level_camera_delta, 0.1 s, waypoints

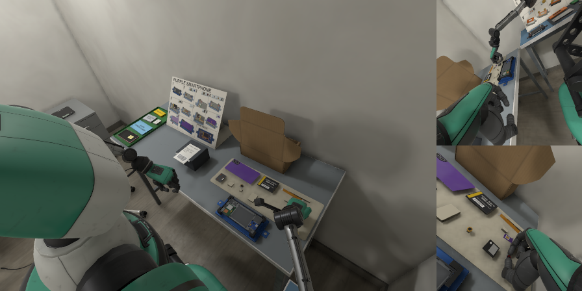R 168 759 385, 1 100 3, 58 -3 82, 1, tips 18 34 106, 18 56 108, 7 44 68, -10 40 60, -21 40 55. L -289 688 496, 13 99 -4, -95 13 27, 8, tips 17 -31 106, 18 -63 107, 6 -44 74, -10 -40 66, -21 -39 60. Base. Camera 760, -9 67 73, 99 14 0

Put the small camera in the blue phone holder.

R499496501500500500499t501505498i501493497m500500497r500501497l500500498 L500500500501500500499t500500501i500500500m500500500r500500500l501500500 B500500500
